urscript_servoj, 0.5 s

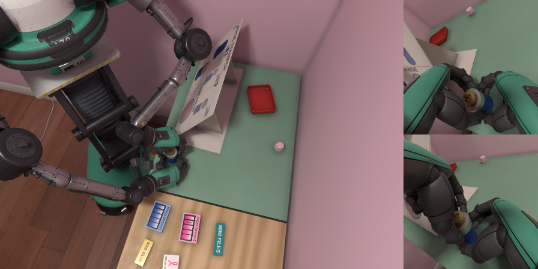R joints 71 6 -137 55 -152 -40 -72, 372 104 19, -61 51 -60, 63 77 1, 31, tips 16 23 124, 25 69 126, 7 69 125, -10 43 56, -22 41 51. L joints 47 25 -84 100 29 -115 146, 366 108 58, -1 -1 -100, -26 -96 1, 43, tips 15 -17 124, 24 -75 125, 6 -75 125, -9 -41 57, -22 -41 51. Torso joints 359. Base. Camera 724 -54 939, -35 29 -89, 62 79 2
servoj([1.2328, 0.1019, -2.3877, 0.9548, -2.6472, -0.6979, -1.2605]) # right
rq_move(172) # right
set_thumb([0.016, 0.023, 0.124]) # right
set_index([0.025, 0.069, 0.126]) # right
set_middle([0.007, 0.069, 0.125]) # right
set_ring([-0.010, 0.043, 0.056]) # right
set_little([-0.022, 0.041, 0.051]) # right
servoj([0.8233, 0.4426, -1.4637, 1.7394, 0.5051, -2.0005, 2.5471]) # left
rq_move(140) # left
set_thumb([0.015, -0.017, 0.124]) # left
set_index([0.024, -0.075, 0.125]) # left
set_middle([0.006, -0.075, 0.125]) # left
set_ring([-0.009, -0.041, 0.057]) # left
set_little([-0.022, -0.041, 0.051]) # left
set_torso([0.359])
set_base([0.000, 0.000, 0.0000])

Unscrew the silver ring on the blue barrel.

servoj([1.2320, 0.1004, -2.3899, 0.9552, -2.6477, -0.6944, -1.2582]) # right
rq_move(213) # right
set_thumb([0.019, 0.051, 0.115]) # right
set_index([0.021, 0.053, 0.120]) # right
set_middle([0.006, 0.056, 0.120]) # right
set_little([-0.021, 0.040, 0.052]) # right
servoj([0.8851, 0.5134, -1.5629, 1.8444, 0.4553, -1.9020, 2.3903]) # left
rq_move(132) # left
set_thumb([0.015, -0.016, 0.124]) # left
set_index([0.023, -0.078, 0.125]) # left
set_middle([0.006, -0.077, 0.125]) # left
set_ring([-0.009, -0.041, 0.062]) # left
set_little([-0.021, -0.040, 0.056]) # left
set_base([0.000, 0.000, 0.0001])
